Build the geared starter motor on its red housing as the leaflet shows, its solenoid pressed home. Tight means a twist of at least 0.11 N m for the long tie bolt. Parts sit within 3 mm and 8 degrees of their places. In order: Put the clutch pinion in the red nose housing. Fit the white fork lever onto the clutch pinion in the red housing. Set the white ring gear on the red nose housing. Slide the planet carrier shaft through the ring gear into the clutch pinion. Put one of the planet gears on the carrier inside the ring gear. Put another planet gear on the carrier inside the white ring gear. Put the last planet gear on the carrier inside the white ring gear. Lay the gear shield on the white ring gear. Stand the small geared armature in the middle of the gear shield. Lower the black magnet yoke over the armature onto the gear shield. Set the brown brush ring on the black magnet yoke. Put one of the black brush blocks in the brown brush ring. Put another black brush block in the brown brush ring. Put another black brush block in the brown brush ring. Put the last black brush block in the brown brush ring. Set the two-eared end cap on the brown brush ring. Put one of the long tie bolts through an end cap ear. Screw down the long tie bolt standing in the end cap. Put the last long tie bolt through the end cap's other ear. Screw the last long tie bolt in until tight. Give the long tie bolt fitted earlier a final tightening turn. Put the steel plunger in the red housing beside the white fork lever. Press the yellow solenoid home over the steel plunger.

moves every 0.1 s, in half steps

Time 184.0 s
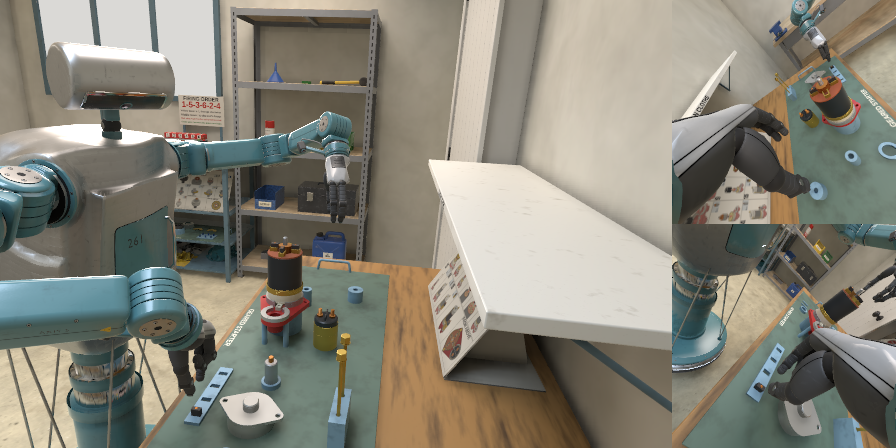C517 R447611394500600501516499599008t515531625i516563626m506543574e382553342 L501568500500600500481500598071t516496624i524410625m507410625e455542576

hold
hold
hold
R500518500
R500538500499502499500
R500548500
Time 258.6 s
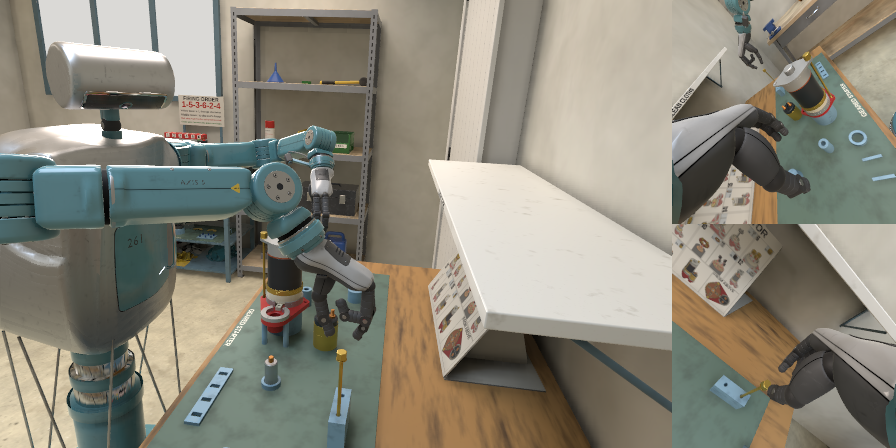C517 R505579384500600499599500484013t515527624i515567625m506543574e415528357 L492578511500600500481500598071t516496624i524410625m507410625e446547588

R500526500503496500500
R500532500501494499500
R500532500
R499528499500498500500
R500522500
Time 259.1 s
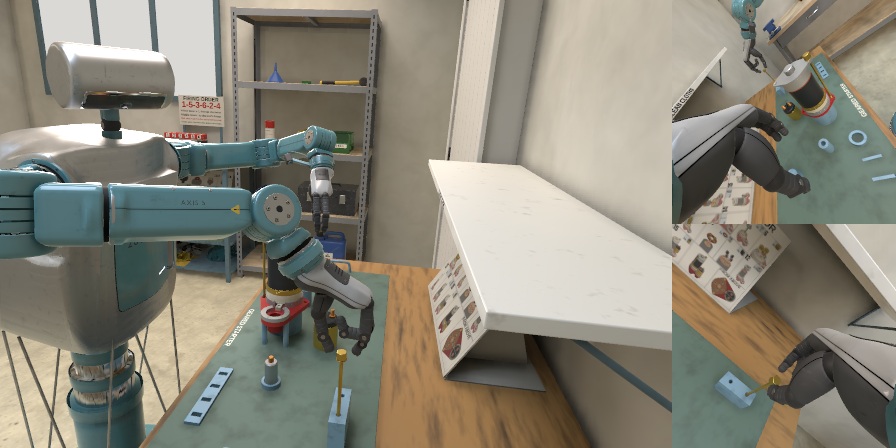C517 R505586385500600500599500487013t515527624i515567625m506543574e415531356 L492578511500600500481500598071t516496624i524410625m507410625e446547588

R500512500
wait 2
Rt500501500i499498500
Rt500503500i500496500
hold
Rt500503500i500496500
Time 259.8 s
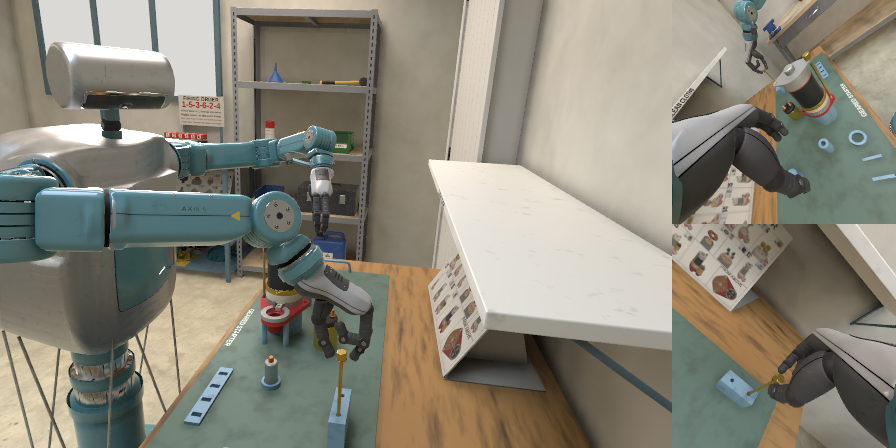C517 R505588385500600500599500487009t515529624i515564625m506543574e415532356 L492578511500600500481500598071t516496624i524410625m507410625e446547588

Rt500503500i500496500
Ri500496500
Rt500503500i500495500
Ri501495500
Rt500500501i500497500
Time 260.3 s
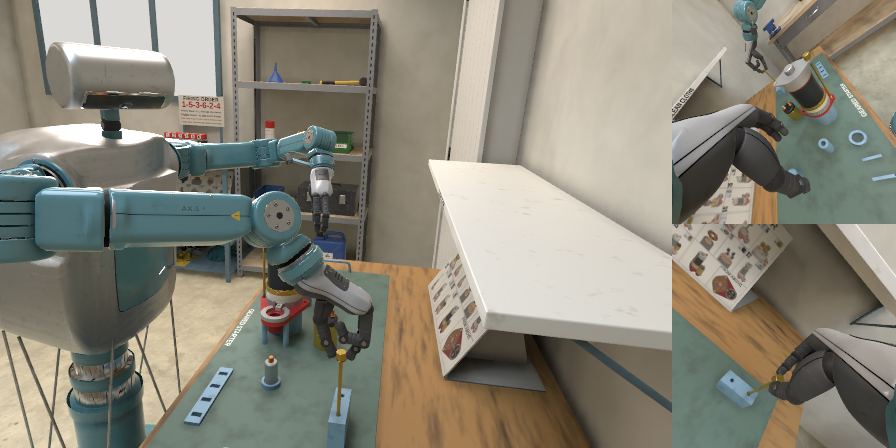C517 R505588385500600500599500487004t515532624i516559626m506543574e415532356 L492578511500600500481500598071t516496624i524410625m507410625e446547588

Rt501503499i501496498
Rt501509497i501492497m500500497
Rt501513496i502489496
Rm500500497
Rt501512496i502489496m500500497
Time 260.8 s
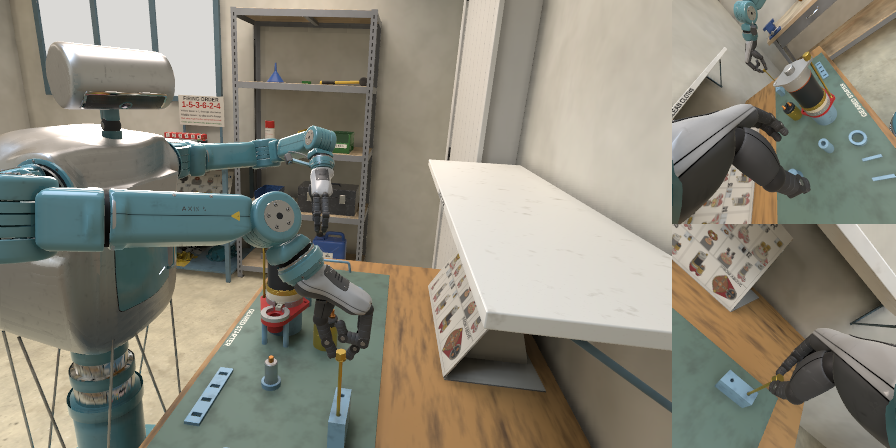C517 R505588385500600500599500487002t515533624i516557625m506543571e415532356 L492578511500600500481500598071t516496624i524410625m507410625e446547588

Rm500500497
Rm500500497
Rm500500497
hold
Rm500500497
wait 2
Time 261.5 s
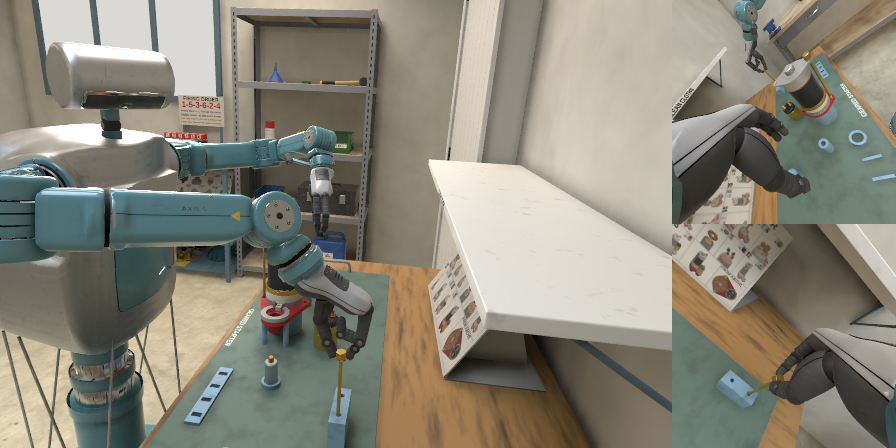C517 R505588385500600500599500487002t515534624i516557625m507544565e415532356 L492578511500600500481500598071t516496624i524410625m507410625e446547588

Rm500501498
hold
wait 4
R500482500
R500462500e496482501
R500448500e494472503
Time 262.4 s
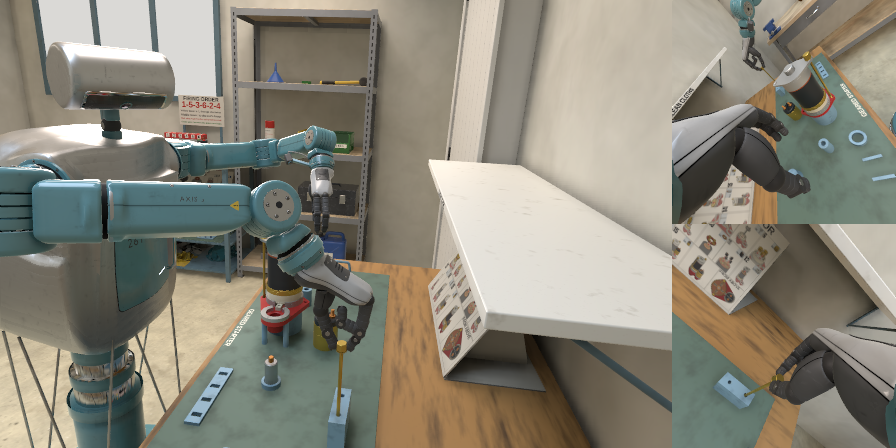C517 R505583384500600501599500487002t515534624i516557625m507545563e415530356 L492578511500600500481499598071t516496624i524410625m507410625e446547588

R499446501
R499444501500498500500
R499444504500496500500
R497452520500486500500
R492462538500476500500
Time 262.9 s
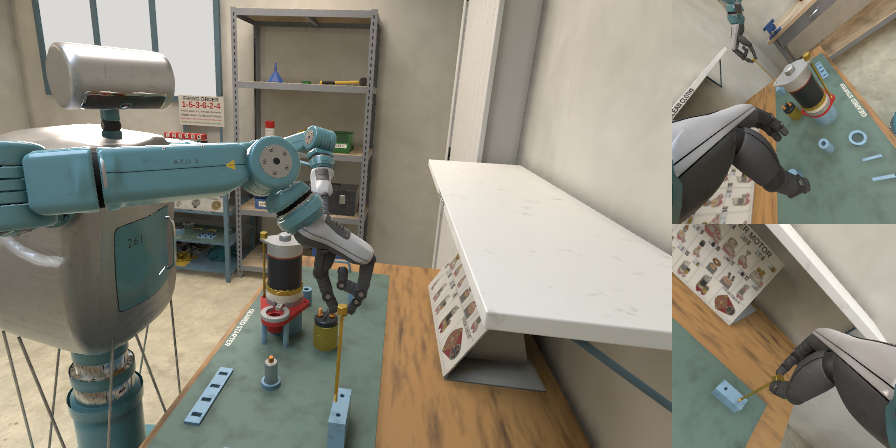C517 R505569387500600501600500494002t515534624i516557625m507545563e414525357 L492578511500600500481500598071t516496624i524410625m507410625e446547588

R489466549499468501500
R488464556500462500500
R488464559501460501500
R488464559501460501500
R488464556500462500500e511486514
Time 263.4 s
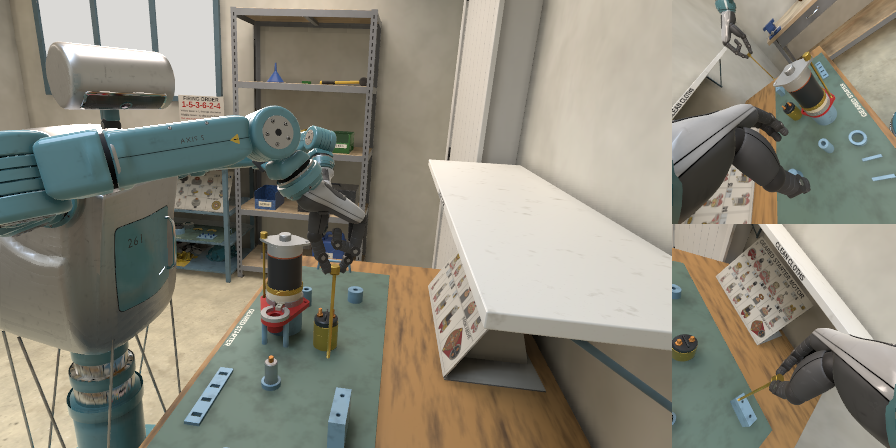C517 R501560402499600500596500528002t515534624i516557625m507545563e416523359 L492578511500600500481499598071t516496624i524410625m507410625e446547588

R486466558500462500500e513486516
R486464558500462500500e518488519
R488464559501460501500e521492522
R486466558501460501500t502512496e524492524
R488466559500462500500e521492524
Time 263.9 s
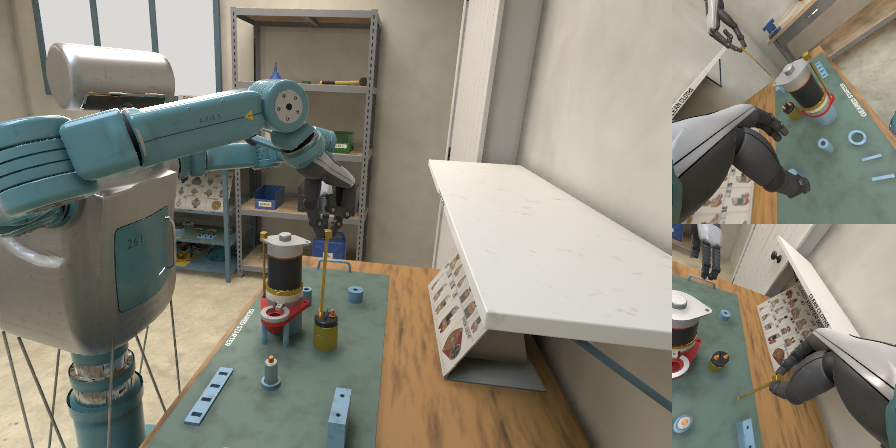C517 R498551417499600500580501560002t515534624i516558625m507545563e420520364 L492578511500600501481499598071t516496624i524410625m507410625e446547588

R488464559500462500500e525492529
R486464558500462500500e526490533
R488464556500460500500
R489464558500460500500
R488464559501462501500
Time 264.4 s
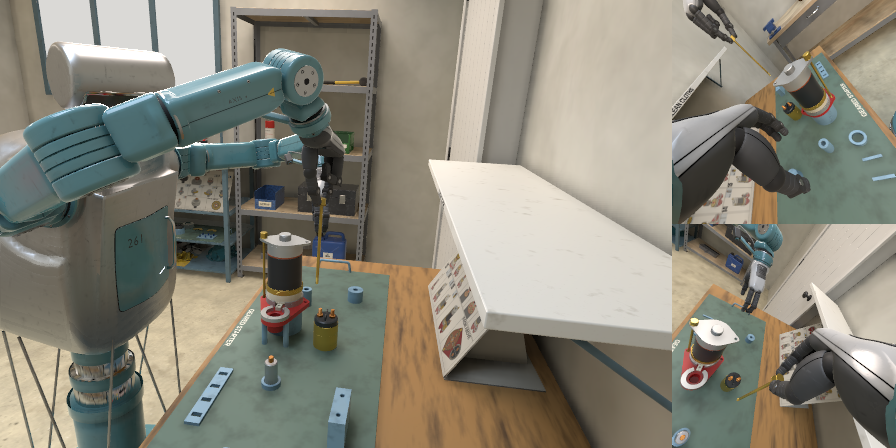C517 R495541433499600500554501584002t516534623i516558625m507545563e428518373 L492578511500600501481499598071t516496624i524410625m507410625e446547588

R486466558501462501500
R486466558500462500500
R488466559500462500500
R488470559500460500500
R486476558500460500500e522484565
